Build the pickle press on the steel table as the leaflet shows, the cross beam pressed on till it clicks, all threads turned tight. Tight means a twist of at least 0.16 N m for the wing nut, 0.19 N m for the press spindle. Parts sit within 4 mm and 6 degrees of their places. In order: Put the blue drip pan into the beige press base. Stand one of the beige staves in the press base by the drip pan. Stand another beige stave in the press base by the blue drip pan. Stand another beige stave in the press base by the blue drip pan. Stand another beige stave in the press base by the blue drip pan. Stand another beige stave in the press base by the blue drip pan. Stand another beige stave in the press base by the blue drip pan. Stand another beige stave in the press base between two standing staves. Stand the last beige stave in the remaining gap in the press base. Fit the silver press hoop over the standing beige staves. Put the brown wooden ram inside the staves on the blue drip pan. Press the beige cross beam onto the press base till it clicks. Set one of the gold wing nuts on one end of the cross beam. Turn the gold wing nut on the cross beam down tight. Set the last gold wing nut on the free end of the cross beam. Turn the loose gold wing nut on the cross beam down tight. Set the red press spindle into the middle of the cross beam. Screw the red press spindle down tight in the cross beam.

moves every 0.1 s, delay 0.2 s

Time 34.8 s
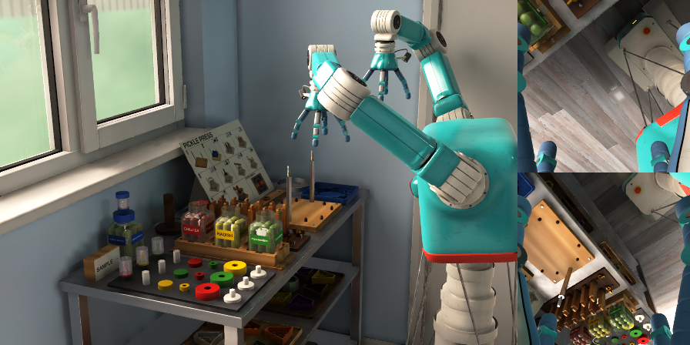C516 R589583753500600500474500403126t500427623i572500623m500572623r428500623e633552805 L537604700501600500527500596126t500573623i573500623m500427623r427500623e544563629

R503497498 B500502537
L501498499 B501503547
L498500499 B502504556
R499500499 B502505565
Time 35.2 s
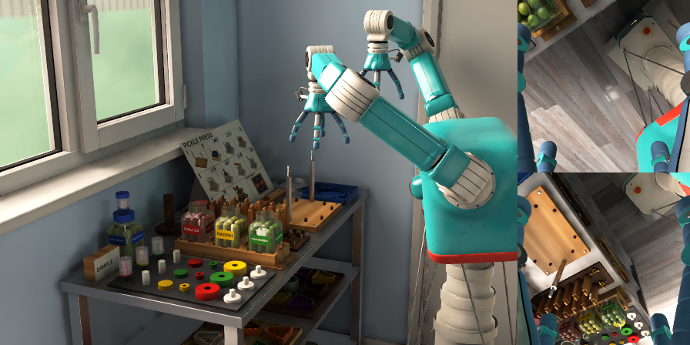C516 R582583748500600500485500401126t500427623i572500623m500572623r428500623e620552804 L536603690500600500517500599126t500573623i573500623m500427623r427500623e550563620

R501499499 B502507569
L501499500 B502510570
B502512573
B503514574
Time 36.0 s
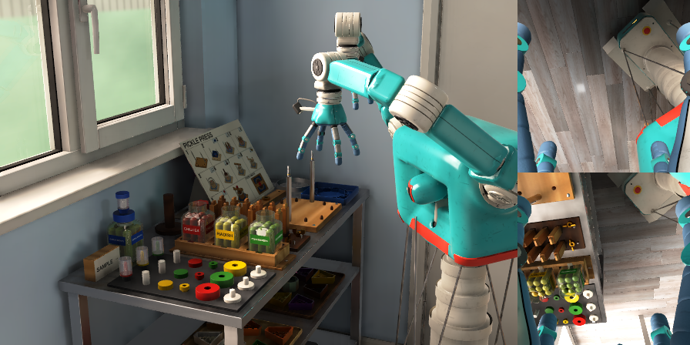C516 R556583720500600500529500404126t500427623i572500623m500572623r428500623e566552788 L540604649500600500472500596126t500573623i573500623m500427623r427500623e583563591

B503526540
B503527536
B502529526
B501530512
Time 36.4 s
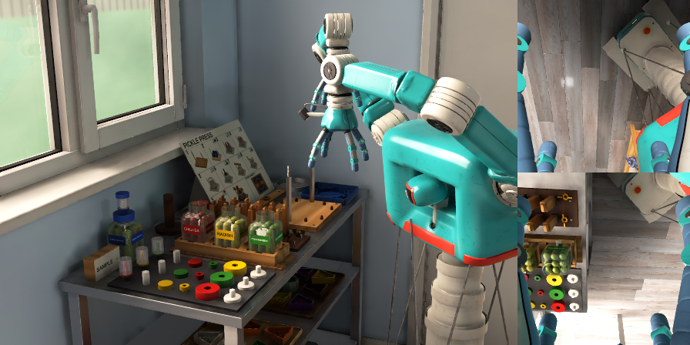C516 R550583709500600500543500410126t500427623i572500623m500572623r428500623e549552777 L545604636500600500458500591126t500573623i573500623m500427623r427500623e595563585

hold
B503531496
B509531483
R499500499 L498500499 B516531456
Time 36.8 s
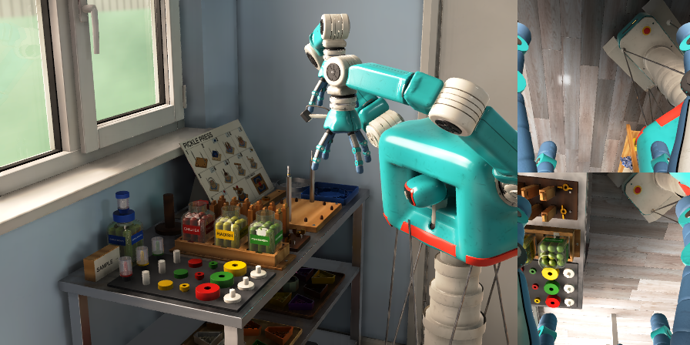C516 R548583706500600500546500411126t500427623i572500623m500572623r428500623e545552774 L545603633500600500455500589126t500573623i573500623m500427623r427500623e598563584

B521530432
R502498503 L500498503 B525527416
B529524408
L498500500 B532522400
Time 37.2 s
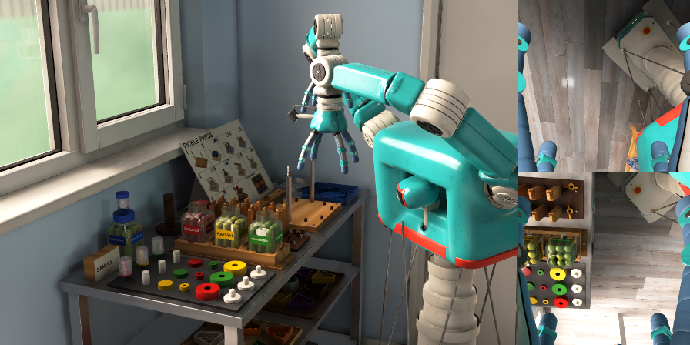C516 R543583710500600500537500407126t500427623i572500623m500572623r428500623e547552778 L533603637500600500464500593126t500573623i573500623m500427623r427500623e580563584

R499500501 B533519397
L501498501 B532516401
B530513408
B528510414
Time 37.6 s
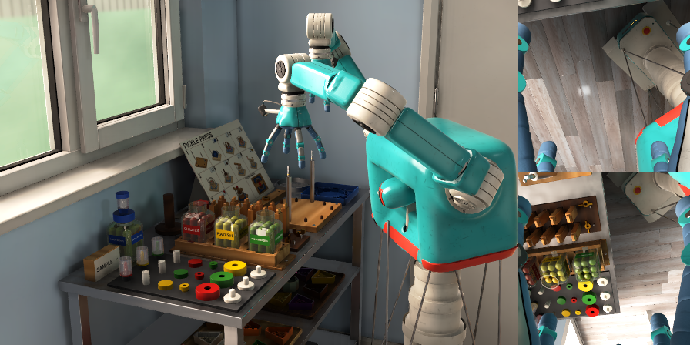C516 R538583721500600500517500401126t500427623i572500623m500572623r428500623e557552787 L513603652500600500485500599126t500573623i573500623m500427623r427500623e548563590

B524508424
B519506437
R501498501 B513504457
hold
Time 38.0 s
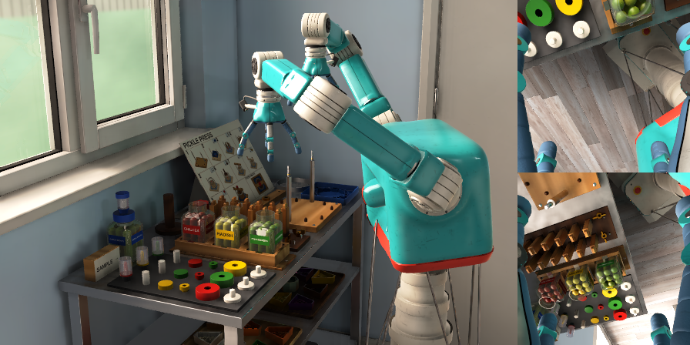C516 R538583731500600500499500400126t500427623i572500623m500572623r428500623e568552792 L501604667501600500502500600126t500573623i573500623m500427623r427500623e525563600

R501498499 L502499498
hold
hold
hold
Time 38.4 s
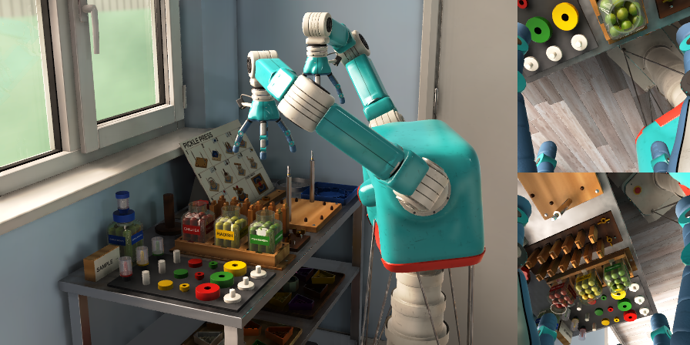C516 R539583732500600500496500400126t500427623i572500623m500572623r428500623e571552793 L500604670500600500505500600126t500573623i573500623m500427623r427500623e521563602

hold
hold
hold
hold
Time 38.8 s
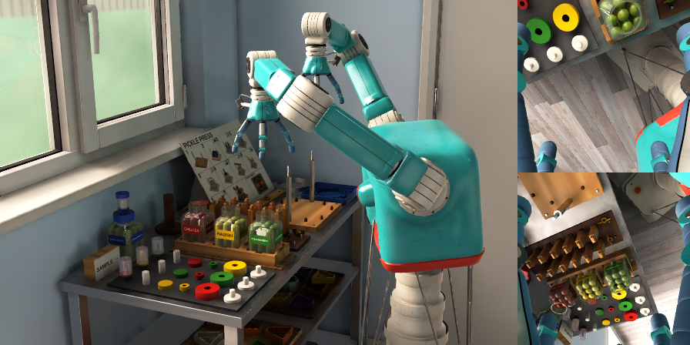C516 R538583733500600500496500400126t500427623i572500623m500572623r428500623e571552793 L499604670501600500505500600126t500573623i573500623m500427623r427500623e521563602

R491499498
R481499495e482502493
R471499493
R467499493
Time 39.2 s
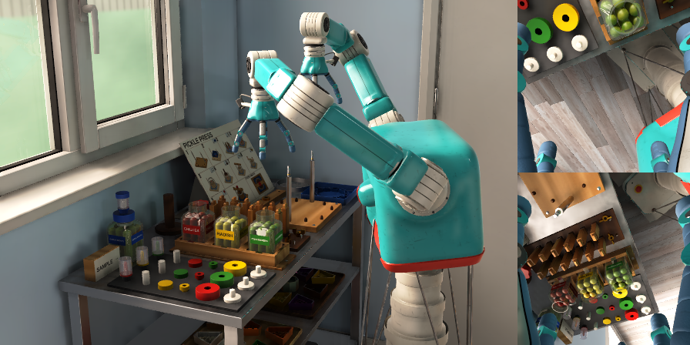C516 R534583732500600500496500400126t500427623i572500623m500572623r428500623e567553792 L499604670500600500506500600126t500573623i573500623m500427623r427500623e521563602

R475499494
R485499496
R492499499
hold
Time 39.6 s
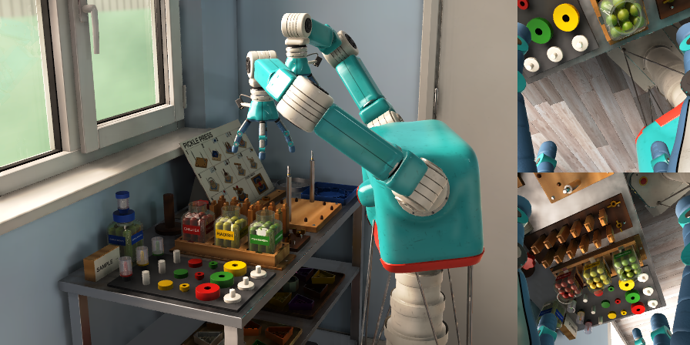C516 R523583729500600500496500400126t500427623i572500623m500572623r428500623e560552787 L499604670501600500506500600126t500573623i573500623m500427623r427500623e521563602

hold
hold
hold
hold
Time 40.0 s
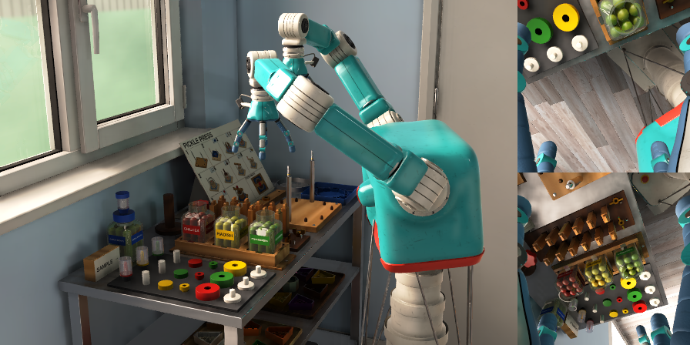C516 R522583729500600500496500400126t500427623i572500623m500572623r428500623e559552787 L499604670501600500506500600126t500573623i573500623m500427623r427500623e521563602

R502497499
hold
R502498500
hold
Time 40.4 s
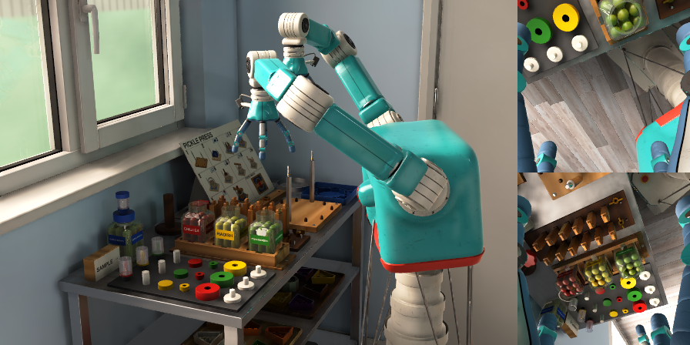C516 R522583729500600500496500400126t500427623i572500623m500572623r428500623e559552787 L499604670501600500506500600126t500573623i573500623m500427623r427500623e521563602

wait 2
L501499500
Re502496500 Le499498499
R501499500
Re501494502 L501499500e499495499
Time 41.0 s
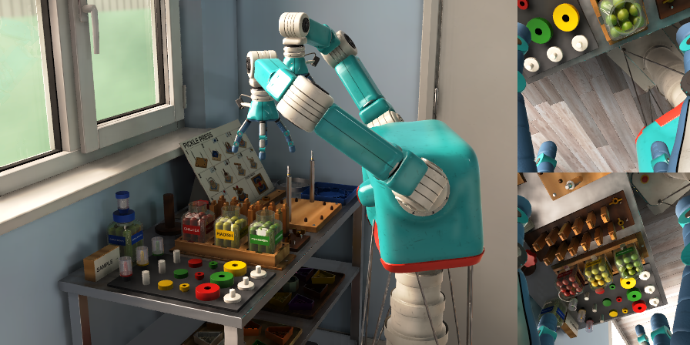C516 R522583729500600500496500400126t500427623i572500623m500572623r428500623e560552787 L499604670501600500506500600126t500573623i573500623m500427623r427500623e521563602

R500500500e500493502 Le499494499
Re501491502 Le499492498
R501500500e501490503 Le499493498
Re501489503 Le499491498
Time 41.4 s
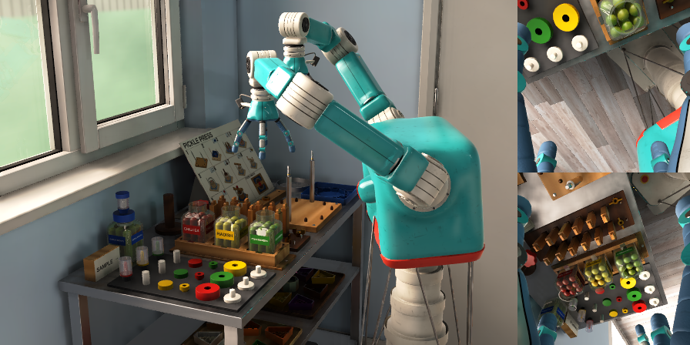C516 R522583729500600500496500400126t500427623i572500623m500572623r428500623e560548788 L499604670501600500506500600126t500573623i573500623m500427623r427500623e521560601

Re501488503 L500500500e499490498
Re501487503 Le498490498
Re500486503 Le498489498
Re500485503 Le498488499
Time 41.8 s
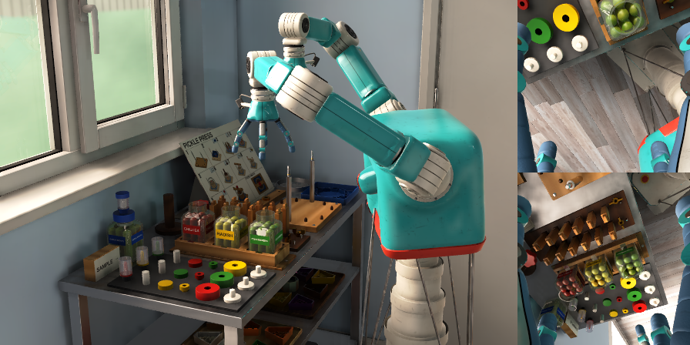C516 R522583729500600500496500400126t500427623i572500623m500572623r428500623e561543789 L499604670501600500506500600126t500573623i573500623m500427623r427500623e520556601

R501500500e500484503 Le498487499
Re500483503 Le498487499
Re499483502 L501499500e498487499
Re499484502 Le498488500
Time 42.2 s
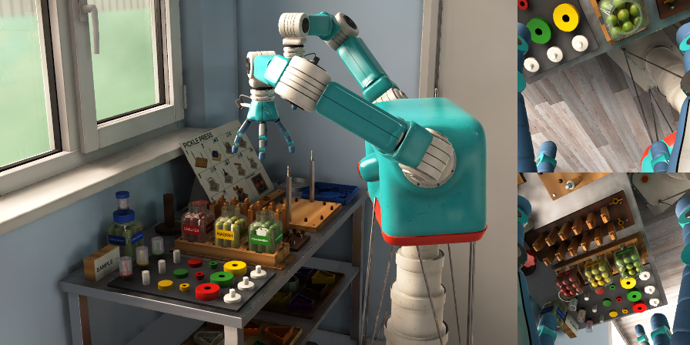C516 R522583729500600500496500400126t500427623i572500623m500572623r428500623e561536790 L499604670501600500505500600126t500573623i573500623m500427623r427500623e519550600

R501499500e498484502 Le498488500
Re498484501 Le497488500
Re498483501 Le497488500
Re497484501 Le497488500
